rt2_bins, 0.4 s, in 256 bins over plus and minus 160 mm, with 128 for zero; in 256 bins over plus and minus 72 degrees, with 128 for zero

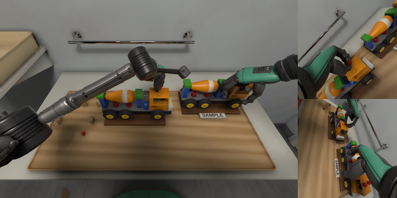R 439 -303 938, 1 -1 -100, 54 84 0, 50, tips 15 14 124, 23 79 125, 6 80 126, -10 40 66, -21 39 60. L 513 -36 912, 4 -6 -100, -96 26 -6, 9, tips 15 -38 123, 25 -66 125, 6 -57 124, -10 -43 56, -22 -41 51. Base. Head 0 43. Camera 135 0 1293, 64 0 -77, 0 -100 0

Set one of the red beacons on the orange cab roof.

0 128 128 128 128 128 128 122 128 128 128 128 128 128 128 128 128 128 128 128 128 128 128 128 128 128 128 128 128 182 128 135 128 127 129 128 128 124 129 128 129 133 128 129 131 128 128 128 128 128
